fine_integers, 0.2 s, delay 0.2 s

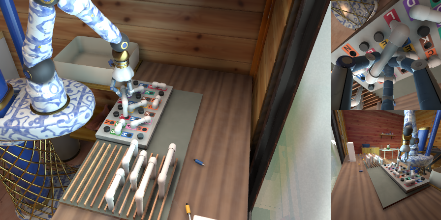R 363 76 131, 0 0 -100, 98 19 0, 11, tips 0 -19 145, 5 10 142, -5 10 142. Base. Camera 540 -947 920, 0 76 -65, 100 0 1
36340,7640,13122,20037,24187,-23,1118,0,-1889,14502,530,961,14181,-500,969,14153,0,0,0

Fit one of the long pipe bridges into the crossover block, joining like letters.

36387,7547,12849,19885,23991,948,1919,0,1053,12659,-1871,-1044,11778,1848,-1076,11873,-12,-12,0
